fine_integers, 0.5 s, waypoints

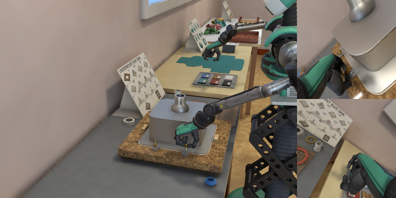R 416 -430 983, 1 1 -100, 100 -10 0, 13, tips 17 27 107, 17 67 108, 6 43 74, -10 40 66, -21 39 59. L 379 436 846, 1 0 -100, -99 16 -1, 2, tips 18 -33 106, 18 -58 108, 7 -43 68, -10 -41 61, -21 -41 55. Base. Camera 144 1618 1513, 29 -89 -36, -95 -31 0
41592,-43004,98347,-23268,-21069,-158,1315,1737,2689,10655,1726,6697,10752,648,4311,7420,-988,4023,6592,-2120,3892,5917,37856,43632,84559,-20285,23932,-55,228,1786,-3335,10635,1833,-5781,10797,653,-4345,6836,-1025,-4079,6084,-2146,-4052,5533,0,0,0

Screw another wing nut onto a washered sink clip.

41595,-42998,98343,-23267,-21068,-158,1361,1740,2681,10657,1715,6682,10751,647,4317,7435,-992,4024,6606,-2091,3896,5920,37824,42833,83995,-20351,23982,-51,55,1809,-3541,10548,1862,-5544,10693,646,-4346,6906,-1045,-4103,6061,-2103,-4048,5531,1,0,0
